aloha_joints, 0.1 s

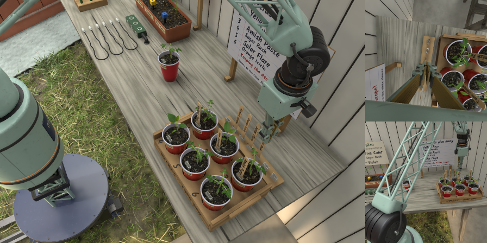R joints 35 49 84 0 48 55, 764 -511 943, 0 0 -100, -100 -1 0, 0. Torso joints 145. Base. Camera 291 -800 1672, 29 52 -80, 87 -48 1
[0.608, 0.853, 1.461, 0.001, 0.831, 0.956, 0.00, 0.145, 0.000, 0.000, 0.000]

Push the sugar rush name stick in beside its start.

[0.608, 0.837, 1.455, 0.001, 0.852, 0.956, 0.00, 0.145, 0.000, 0.000, 0.000]
